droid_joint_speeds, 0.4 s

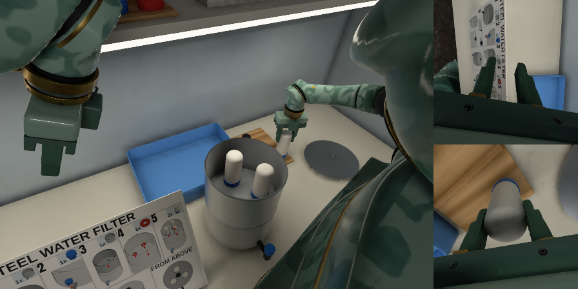R joints 51 63 -68 68 -124 81 18, 436 -523 114, 1 0 -100, -61 -79 -1, 47. L joints 132 34 -103 111 -122 128 89, 417 191 521, 26 33 -91, 88 -46 9, 28. Torso joints 453. Base. Camera 91 196 784, 51 -51 -69, -68 -73 3

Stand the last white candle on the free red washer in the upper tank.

[0.21, 0.41, 0.03, 0.94, -0.15, 0.46, 0.37, 0.66, 0.00, 0.00, 0.00, -0.01, 0.00, 0.00, 0.00, 0.75, 0.000, 0.000, 0.000, 0.000]
